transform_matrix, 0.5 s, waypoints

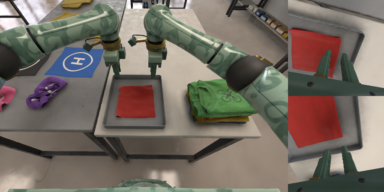R 565 -39 131, -2 0 -100, 100 -1 -2, 24. L 568 116 131, -3 0 -100, 100 -1 -3, 23. Base. Head 0 54. Camera 159 0 514, 59 0 -81, 0 -100 0
right matrix: 0.012 1.000 -0.019 0.565 1.000 -0.012 0.005 -0.039 0.005 -0.019 -1.000 0.131; gripper: 0.024
left matrix: 0.006 0.999 -0.031 0.568 1.000 -0.006 -0.003 0.116 -0.003 -0.031 -1.000 0.131; gripper: 0.023
base: 0.000 0.000 0.000
head: 0.000 0.944

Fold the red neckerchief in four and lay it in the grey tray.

right matrix: 0.012 0.997 -0.075 0.536 1.000 -0.012 0.005 -0.062 0.004 -0.075 -0.997 0.162; gripper: 0.026
left matrix: 0.006 1.000 -0.016 0.539 1.000 -0.006 -0.003 0.132 -0.004 -0.016 -1.000 0.163; gripper: 0.026
head: 0.009 0.941
